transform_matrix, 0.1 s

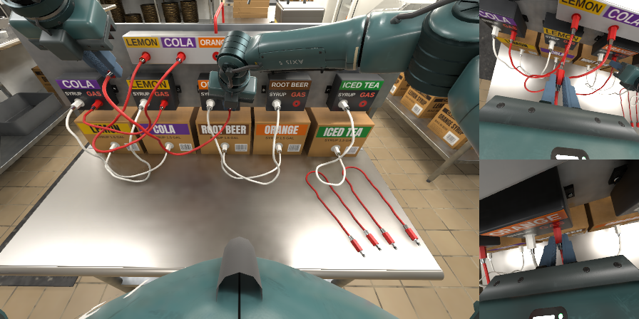R 616 27 225, 55 11 -83, -1 -99 -13, 12. L 496 250 374, 53 0 -85, -1 -100 -1, 14. Base. Head 0 46. Camera 106 -1 522, 70 0 -71, 0 -100 0
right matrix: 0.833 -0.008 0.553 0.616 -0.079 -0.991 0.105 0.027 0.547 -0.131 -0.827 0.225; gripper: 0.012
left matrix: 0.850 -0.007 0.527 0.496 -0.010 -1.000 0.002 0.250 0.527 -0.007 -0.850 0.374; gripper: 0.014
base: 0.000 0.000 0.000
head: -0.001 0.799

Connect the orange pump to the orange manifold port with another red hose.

right matrix: 0.813 -0.010 0.582 0.631 -0.136 -0.975 0.173 0.025 0.566 -0.220 -0.794 0.226; gripper: 0.000
left matrix: 0.852 -0.007 0.524 0.499 -0.009 -1.000 0.002 0.250 0.524 -0.006 -0.852 0.372; gripper: 0.000
head: -0.003 0.798
